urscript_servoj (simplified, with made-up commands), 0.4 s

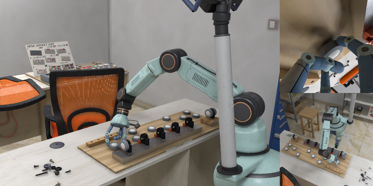R joints -12 51 75 36 62 -130, 490 254 28, -29 50 -81, -40 71 58, 43, tips 0 24 114, 30 13 149, -29 13 150. Torso joints 214. Base. Camera -651 1129 748, 71 -64 -30, -67 -75 2
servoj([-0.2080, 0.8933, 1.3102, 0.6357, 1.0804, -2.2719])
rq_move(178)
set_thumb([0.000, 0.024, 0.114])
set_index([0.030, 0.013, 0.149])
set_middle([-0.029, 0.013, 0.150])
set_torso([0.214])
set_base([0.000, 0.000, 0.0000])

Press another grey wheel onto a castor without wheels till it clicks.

servoj([-0.3389, 0.6949, 1.4382, 0.2403, 1.0231, -1.7665])
rq_move(205)
set_index([0.015, 0.010, 0.146])
set_middle([-0.015, 0.009, 0.146])
set_base([0.000, 0.000, 0.0001])
